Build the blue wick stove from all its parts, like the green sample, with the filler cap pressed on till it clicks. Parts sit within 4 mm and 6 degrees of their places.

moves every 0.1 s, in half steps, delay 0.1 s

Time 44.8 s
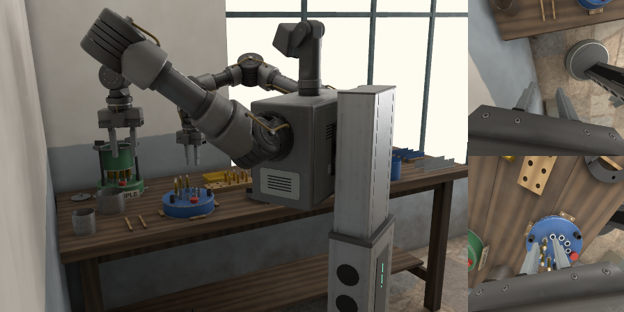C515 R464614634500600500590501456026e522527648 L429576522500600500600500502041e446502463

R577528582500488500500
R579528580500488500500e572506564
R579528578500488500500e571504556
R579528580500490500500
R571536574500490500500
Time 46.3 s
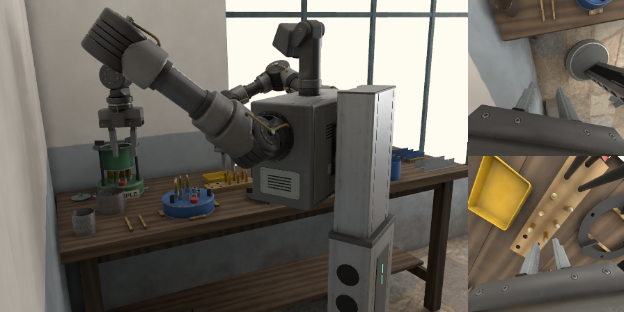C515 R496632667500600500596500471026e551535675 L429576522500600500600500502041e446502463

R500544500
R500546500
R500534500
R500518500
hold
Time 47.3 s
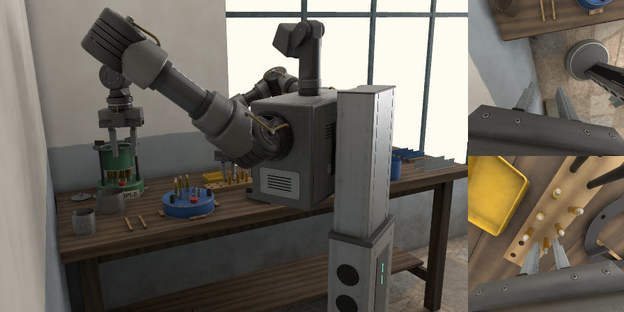C515 R496641667500600500596500471018e549541676 L429576522500600500600500502041e446502463

hold
hold
R500488500
R500470500
R498444496500498500500
R495420490500496498500
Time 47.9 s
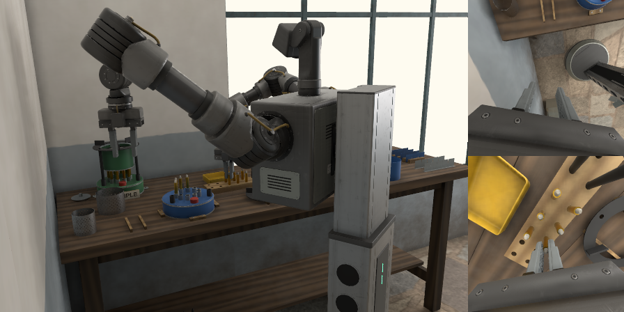C515 R495638667500600500596500471010e550538675 L429576522500600500600500502041e446502463

R482410473500490500500
R466420451500482500500
R452442430500474500500
R441468417500468498500
R434486409500464498500e427482442
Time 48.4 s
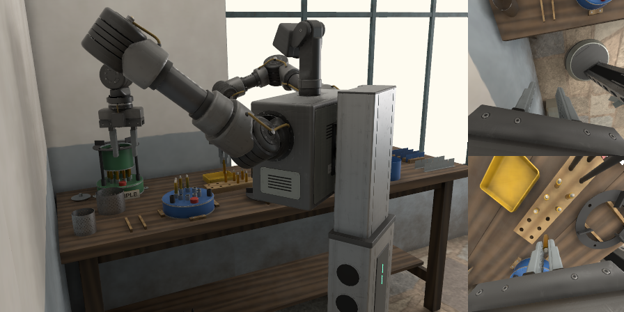C515 R490621659500600500598500482010e546529670 L429576522500600500600500502041e446502463

R434494407500464500500
R436494409500464502500
R436494409500464502500
R436494409500464500500
R436494409500466500500
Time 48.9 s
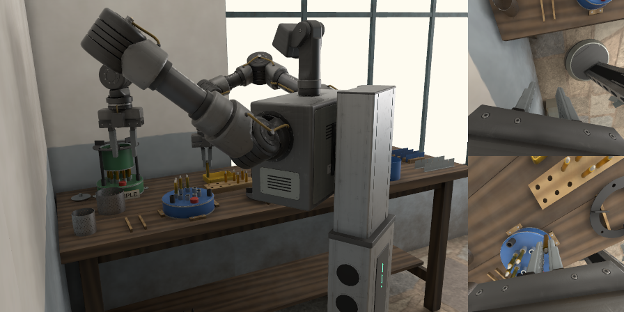C515 R474618636500600500599500513010e528526655 L429576522500600500600500502041e446502463

R434494407500466500500e438494415
R436492409498466500500
R438498413500466500500
R445510420500468502500
R459524441500476502500
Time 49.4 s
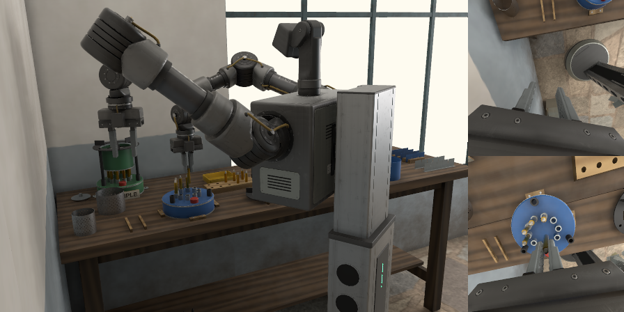C515 R458617613501600500591499542010e513526634 L429576522500600500600500502041e446502463

R477530468
R491526489498496500500
R498514498
hold
hold
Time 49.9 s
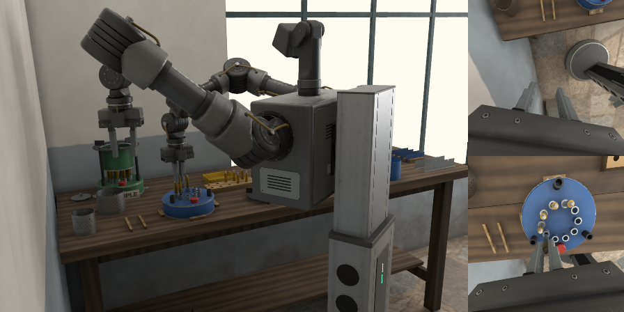C515 R452622605500600500585500552010e507531625 L429576523500600500600500502041e446502463

hold
R502502502
R502506504502500502500
R500510504
R500510502
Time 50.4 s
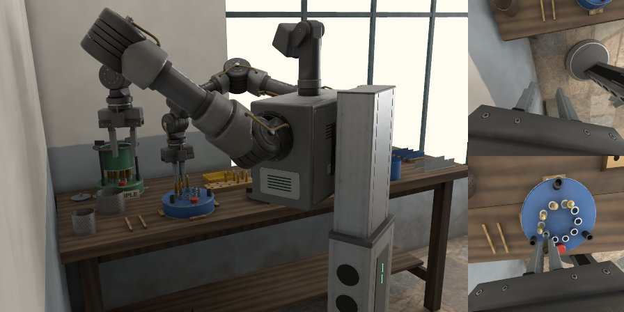C515 R452623605500600500586500552010e507531626 L429576522500600500600500502041e446502463

R500512500
R500510500
R500510500
R500510500
R500510500
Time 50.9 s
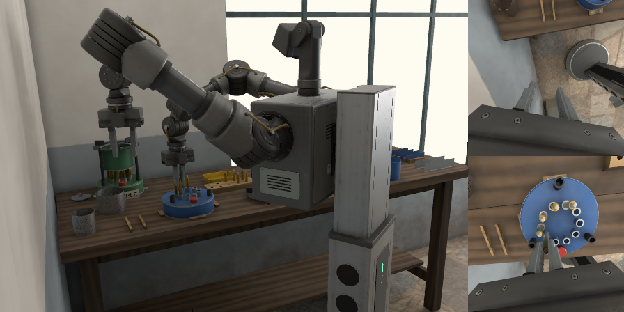C515 R452626606500600501586500552010e507533626 L429576522500600500600500502041e446502463

R500510500
R500510500
R502510500
R502508500500500500510
R500504500500500500508
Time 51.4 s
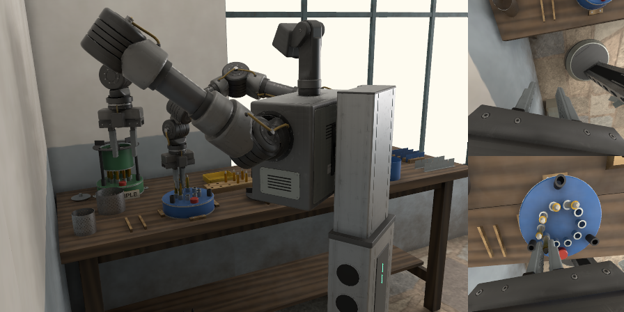C515 R452628605500600501586500552010e506534626 L429576522500600500600500502041e446502463

hold
R500500500
hold
hold
hold
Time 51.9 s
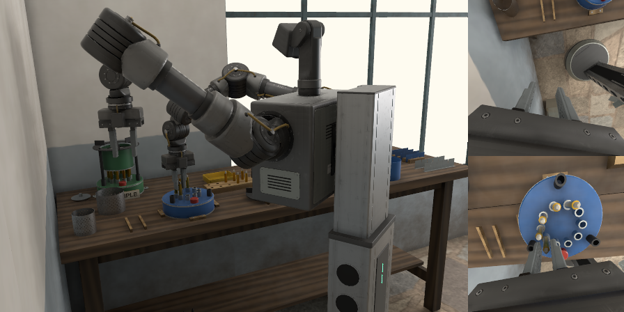C515 R452629605500600501586500552018e506535626 L429576522500600500600500502041e446502463

hold
hold
R500478500
R502452502
R505422508500498500500
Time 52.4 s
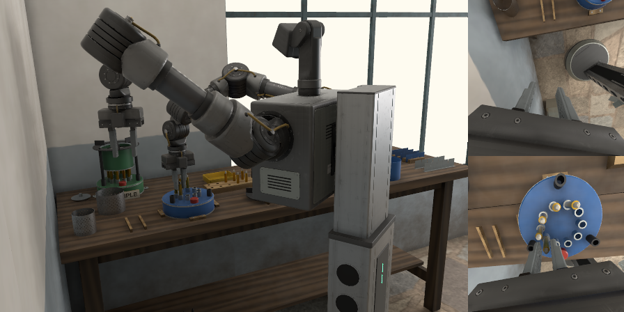C515 R452628605500600501586500552018e506534626 L429576522500600500600500502041e446502463

R512408519500494500508e528434504
R528422548500488500500e541436529
R545454578500480498500e551452556
R555492598498476498500e553476576
R557514603498474498500
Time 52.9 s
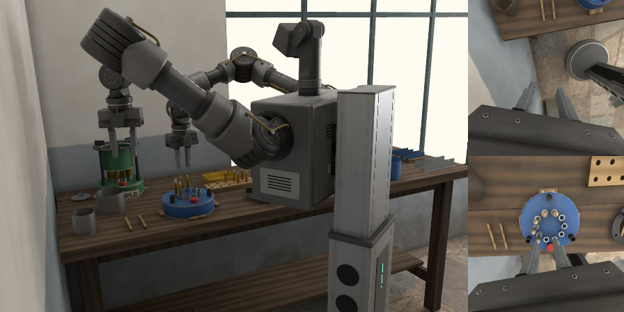C515 R457610614500600501581500558026e515521632 L429576522500600500600500502041e446502463

R559526603500474500500
R559528601500474500500
R557528599500474500500
R557528601500474500500e555524574
R559528603500474500500e559536577
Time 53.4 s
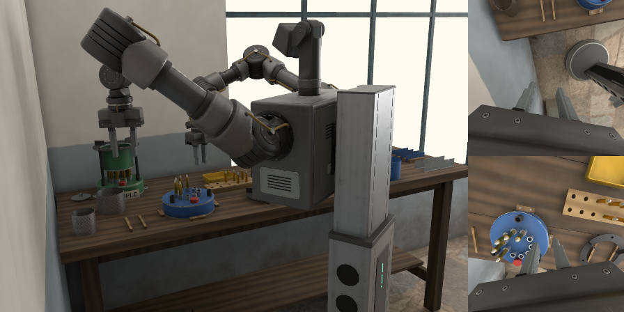C515 R471615639500600500566500575026e528520651 L429576522500600500600500502041e446502463

R559528603500474500500e560536571
R559528603500474500500e558536563
R557526599502476500500e555540557
R554534594502476500500e553546554
R545542580500480500500
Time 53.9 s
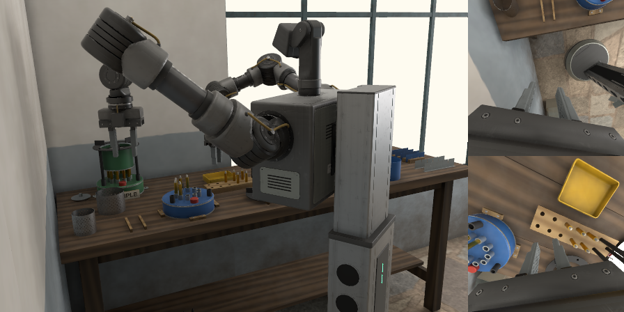C515 R485622665500600500548500588026e543529668 L429576522500600500600500502041e446502463

R531544552500486500500
R514538525
R503524506e499522506
Re500514504
hold
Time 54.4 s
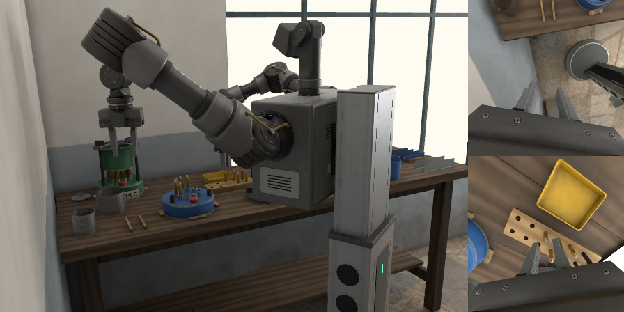C515 R492632677500600500539500592026e548537674 L429576522500600500600500502041e446502463

R500498500500500500500
hold
R500510500
R500532498
R500546500
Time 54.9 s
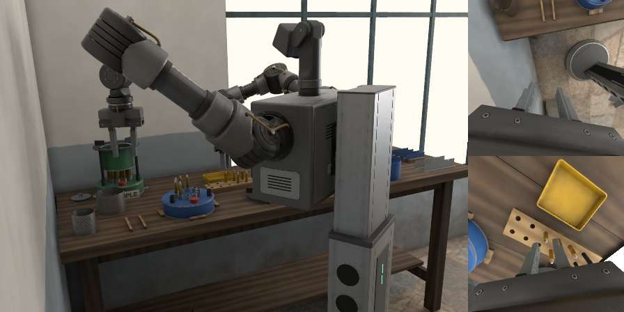C515 R492633676500600500539500592026e548539675 L429576522500600500600500502041e446502463

R500546500
R500534502
R502518498
hold
hold
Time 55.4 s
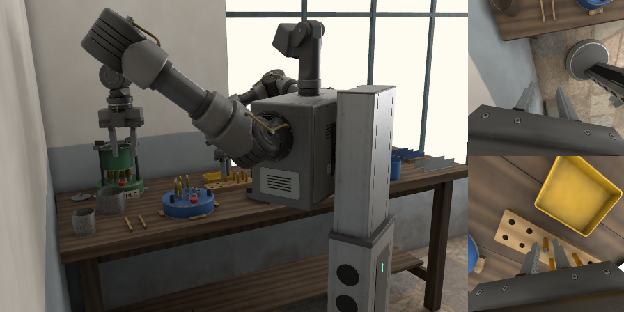C515 R492641677500600500539500592026e547544675 L429576523500600500600500502041e446502463

R500500500500500500474
hold
hold
hold
hold
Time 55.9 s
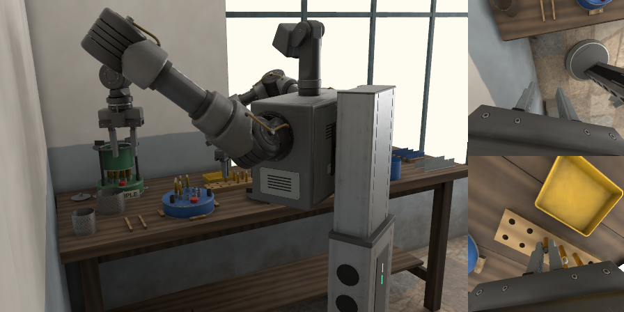C515 R492641676500600500539500592011e547544675 L429576522500600500600500502041e446502463

hold
R500488500
R500470500
R495444494
R490420483
R479420462
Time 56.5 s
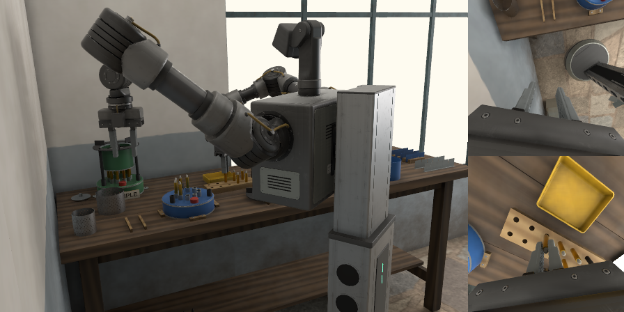C515 R491632675499600500539500592010e548538674 L429576523500600500600500502041e446502463

R464442433
R452468412
R445482402e440482455
R445488402
R443488401
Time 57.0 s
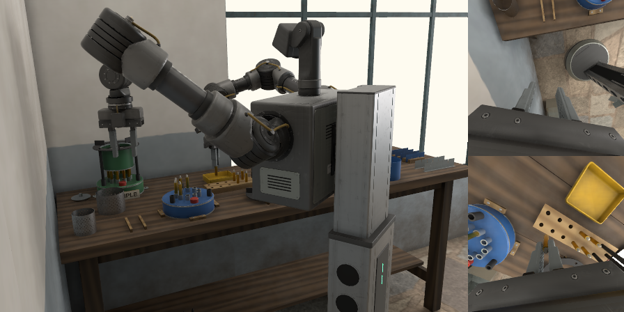C515 R481623657500600500539500592010e540533668 L429576522500600500600500502041e446502463

R445490400
R445490402
R448490406
R450492410
R459500425
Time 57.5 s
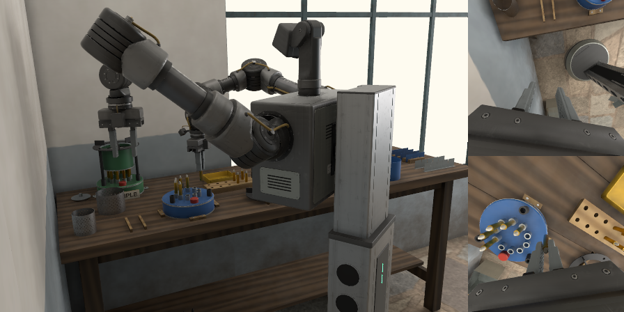C515 R467620633500600500539500592010e524532654 L429576522500600500600500502041e446502463

R476512454
R490516481
R498512496
hold
R500500500
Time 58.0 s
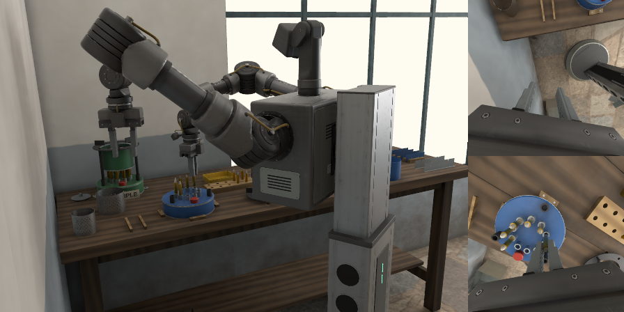C515 R463623625500600500539500592010e517534646 L429576523500600500600500502041e446502463

hold
hold
hold
R500502500
R500504500
R500508498
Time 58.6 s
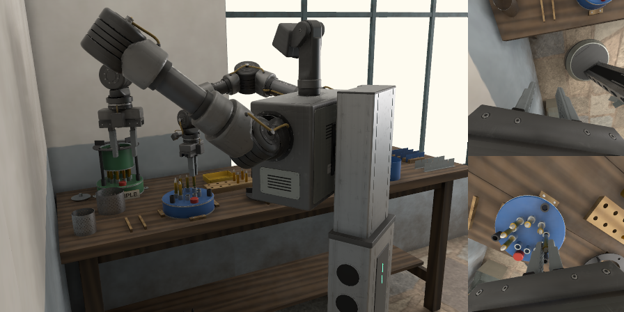C515 R463623624500600500539500592010e517534646 L429576522500600500600500502041e446502463

R500510500
R500512500
R502510500
R502510500
R500510500
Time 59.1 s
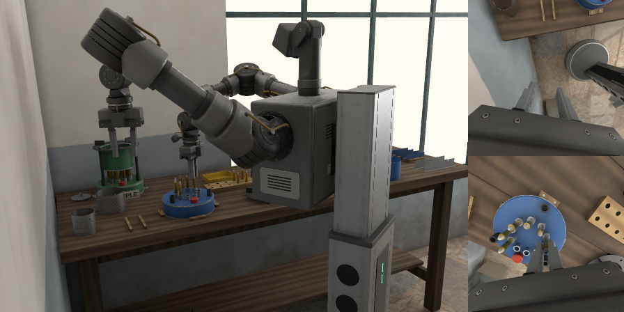C515 R463625624500600500539500592010e517536646 L429576522500600500600500502041e446502463

R500510500
R500510500
R500510500
R500510500
R500508500500500500510
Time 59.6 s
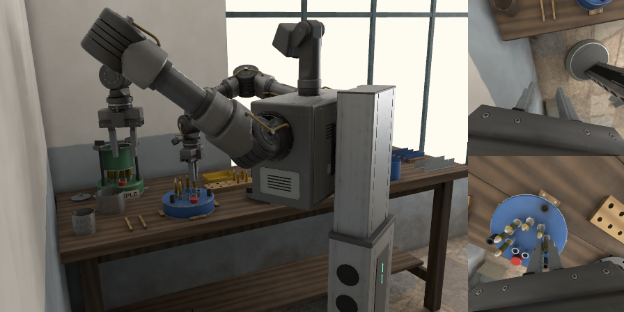C515 R463628624500600500539500592010e516537646 L429576522500600500600500502041e446502463

R500506500500500500508
hold
hold
hold
hold
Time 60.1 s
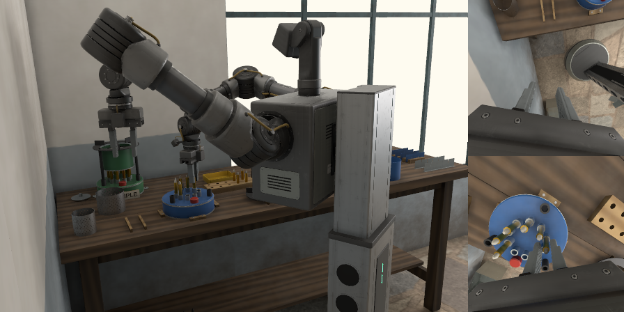C515 R463629624500600500539500592018e516538647 L429576522500600500600500502041e446502463

hold
hold
R502480500
R502456500
R504426504e516446495
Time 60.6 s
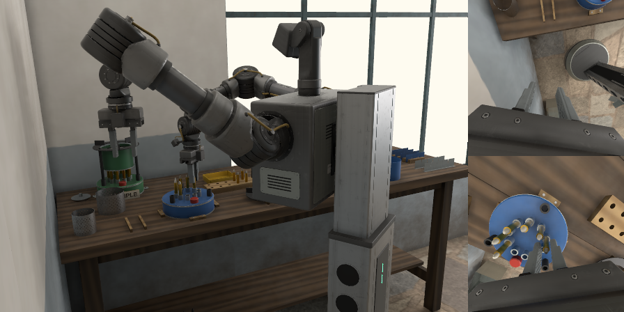C515 R463628624500600500539500592018e516538647 L429576522500600500600500502041e446502463

R511412513500500500508e526428494
R533424535e546434518
R555452559
R569488576
R571516584
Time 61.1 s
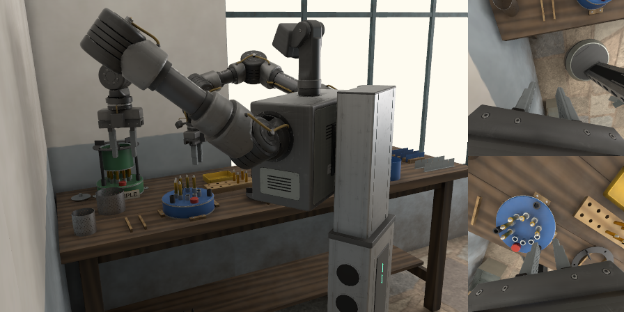C515 R470610632500600500539500592026e529524654 L429576522500600500600500502041e446502463

R573532582
R573534582
R573532578
R573532578
R573534580e570518548
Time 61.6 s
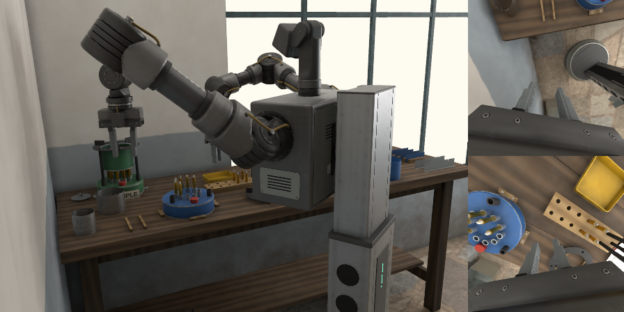C515 R488618653500600500539500592026e546529670 L429576522500600500600500502041e446502463

R571536580e570516542
R564540573
R553546560
R535544537
R515538517
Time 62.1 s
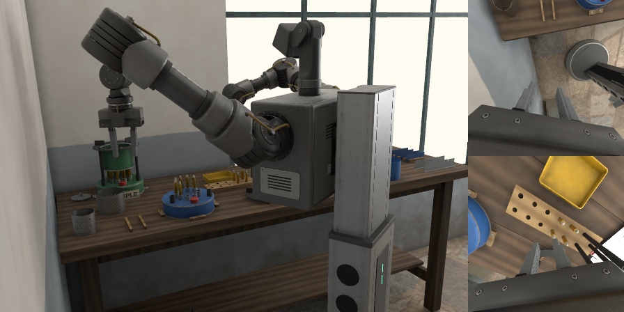C515 R503627669500600500539500592026e559533678 L429576522500600500600500502041e446502463

R504522504
hold
R500500500
hold
hold
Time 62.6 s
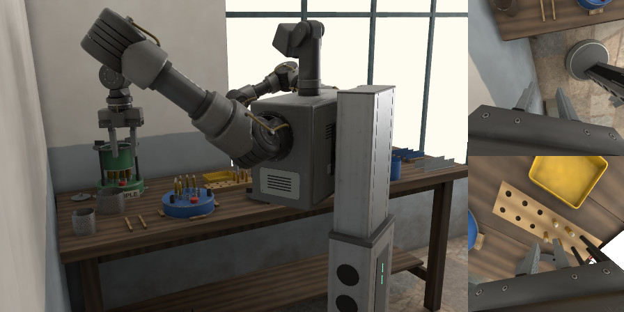C515 R505632671500600500539500592026e560536679 L429576522500600500600500502041e446502463

R500520500
R500540498
R500550498
R500542500
R500526500
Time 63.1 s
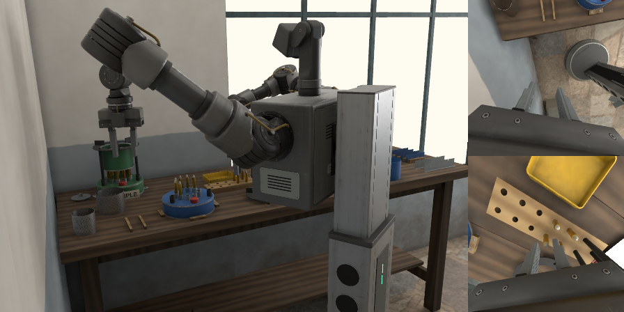C515 R505638671500600500539500592026e559540680 L429576522500600500600500502041e446502463

hold
hold
R500498500500500500474
hold
hold
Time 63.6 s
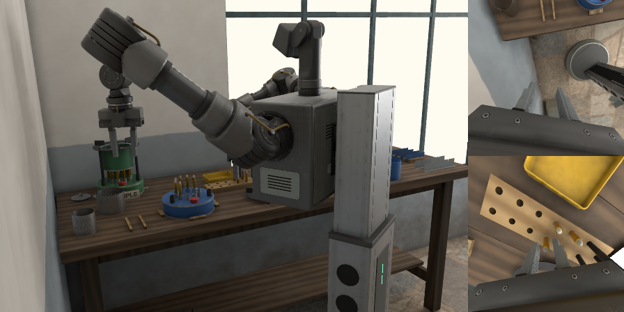C515 R505641671500600500539500592026e558543680 L429576522500600500600500502041e446502463

hold
hold
hold
R500496500
R500480500
R498458498
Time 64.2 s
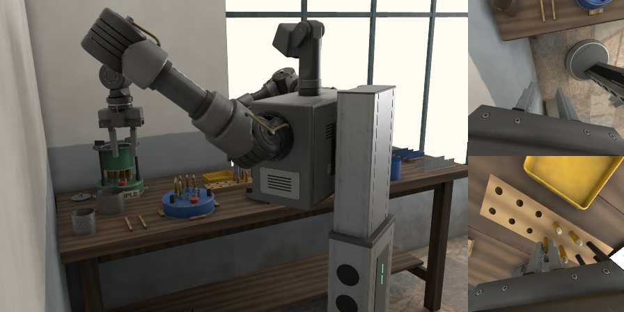C515 R505641671500600500539500592010e558542680 L429576522500600500600500502041e446502463

R493430489e503452488
R484416473500498500500e494442480
R465428447e470450473
R447456422500496500500
R436476409500496498500
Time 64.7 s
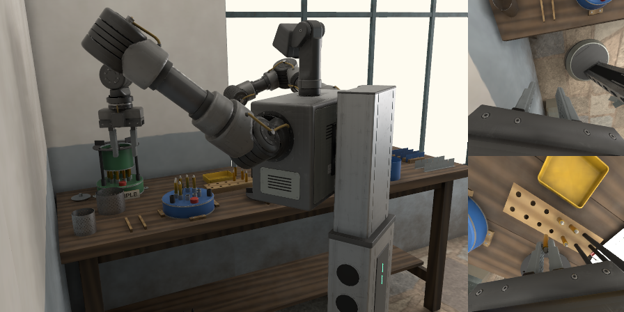C515 R502626666500600500538500592010e557532677 L429576522500600500600500502041e446502463

R434486405500496498500
R434488405500496500500
R435488403500496502500
R436486405500496502500e427490440
R436486405498496500500e428490434
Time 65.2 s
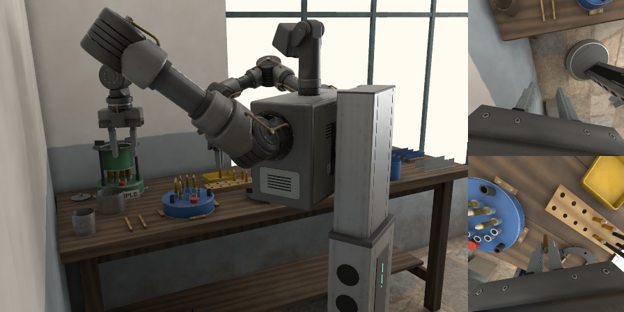C515 R484621641500600501535499594010e534529662 L429576522500600500600500502041e446502463

R434488405498494500500e430492428
R436488407
R436486407500496500500
R438488407500496500500
R440498413
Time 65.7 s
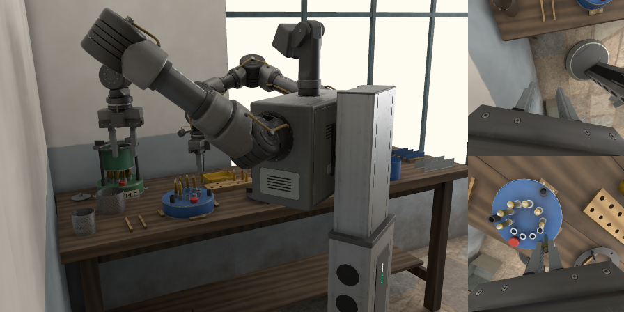C515 R469618620501600500531500595010e521528647 L429576522500600500600500502041e446502463

R447510422500496502500
R466524451
R484530477
R496522496
hold
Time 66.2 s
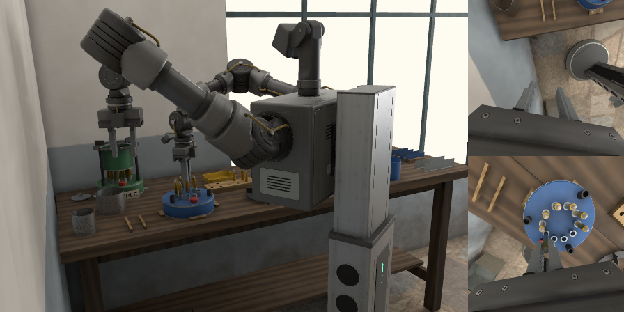C515 R459621604500600500529500596010e510532632 L428576522500600500600500502041e446502463

hold
hold
hold
R502502500
R502506502
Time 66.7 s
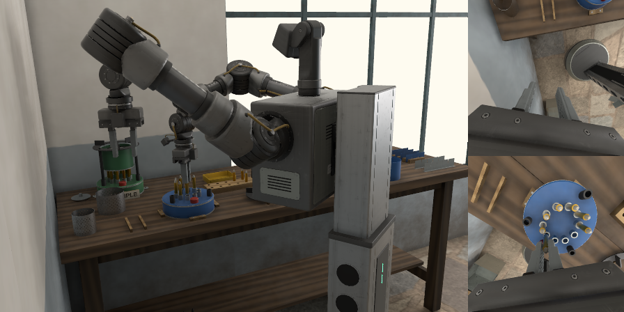C515 R458622604500600500529500596010e510533632 L429576522500600500600500502041e446502463

R502510502
R500510502
R500510500
R500510500
R500510500
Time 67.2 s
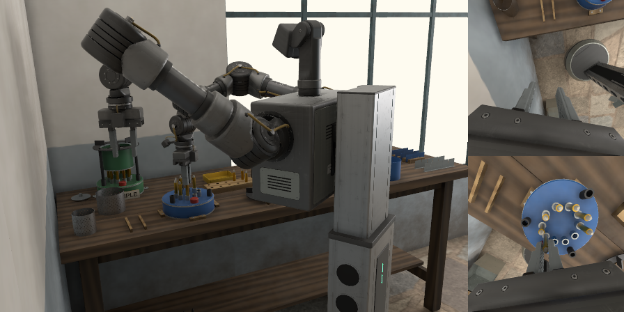C515 R459625604500600500529500596010e509534633 L429576522500600500600500502041e446502463

R500510500
R500510500
R502510500
R502510500
R502510500
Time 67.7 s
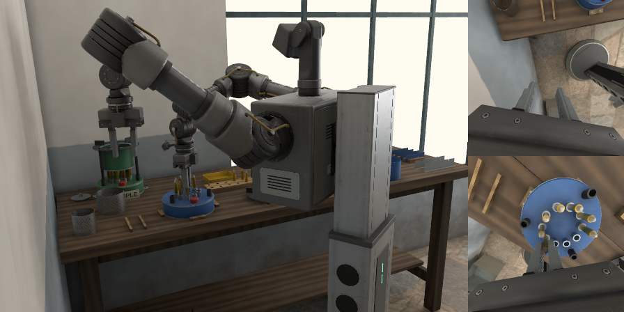C515 R459627604500600500529500596010e509536633 L429576522500600500600500502041e446502463

R500508500500500500510
R500504500500500500508
hold
hold
hold
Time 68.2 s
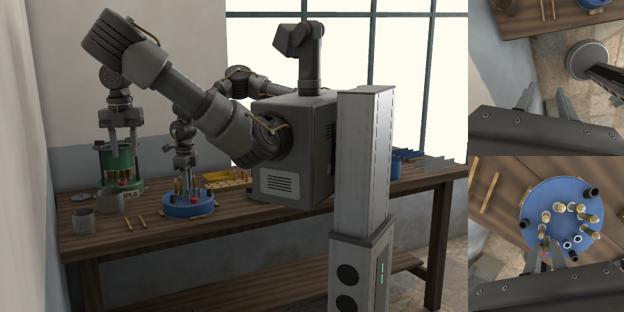C515 R459629604500600500529500596018e509537633 L429576522500600500600500502041e446502463

hold
hold
hold
hold
R500480500
R500458502
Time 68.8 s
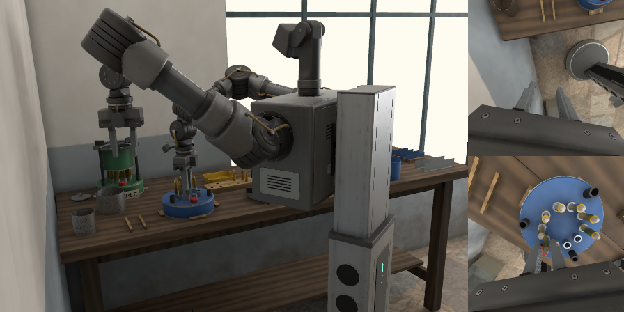C515 R459629604500600500529500596018e509537633 L429576522500600500600500502041e446502463

R503428506500498500500
R511412515500498500508
R524418542500494500500e540436525
R540446571500490498500
R550482590500486498500
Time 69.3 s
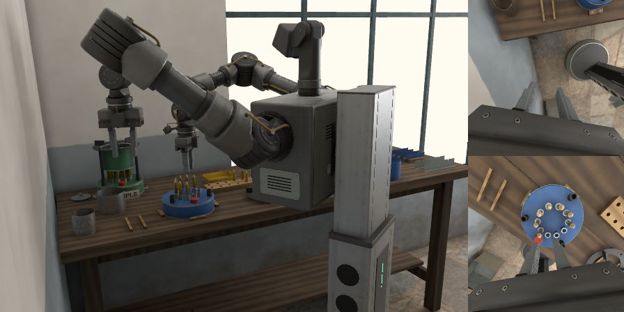C515 R463610611500600500525500597026e517523638 L429576522500600500600500502041e446502463

R555508598500484500500
R555522598500484500500
R555524598500484500500
R554524596500484500500
R555524600500484500500
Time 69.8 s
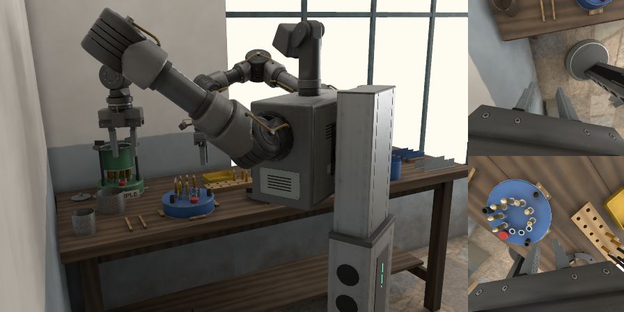C515 R475614633500600500513500599026e528524653 L429576522500600500600500502041e446502463

R555526598500486498500e559508555
R555526600500486498500e558508549
R554524596500486500500e560508545
R554524596500484500500
R554522596500484500500e560524545
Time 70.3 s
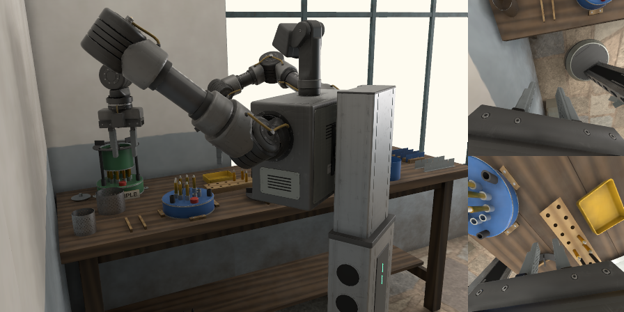C515 R489620660500600500498500600026e546527669 L429576522500600500600500502041e446502463

R555526598500484500500e558534545
R550534590500486500500
R541540575502490500500
R526540546502494500500e522534520
R512536521e512540517
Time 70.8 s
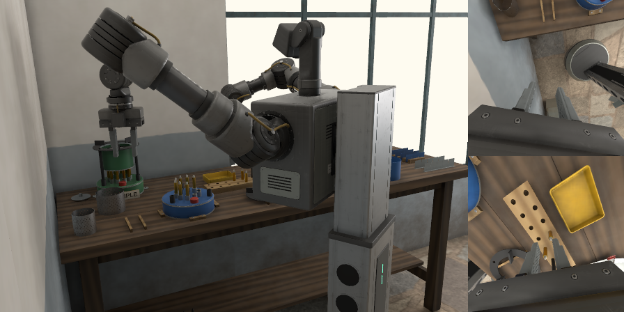C515 R500628679500600500488500599026e556533676 L429576523500600500600500502041e446502463

R502522504500498500500
hold
hold
hold
hold
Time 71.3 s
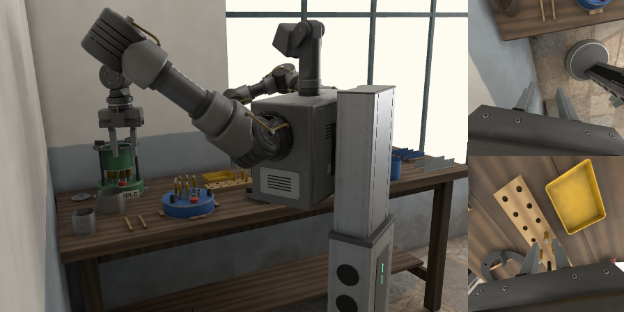C515 R501632680500600500487500599026e557538679 L429576522500600500600500502041e446502463

R500522500
R502542500
R502550500
R500540502
R500524500
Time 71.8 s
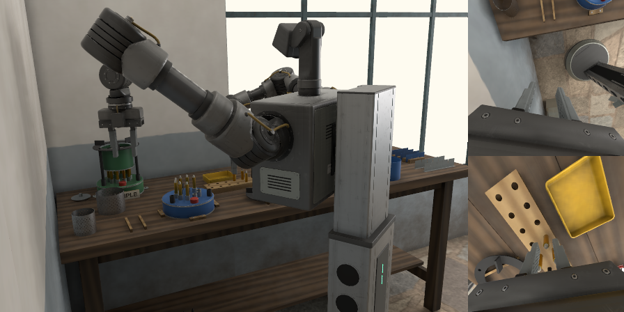C515 R501639680500600500487500599026e556542679 L429576522500600500600500502041e446502463

hold
R500500500
R500500500500500500474
hold
hold
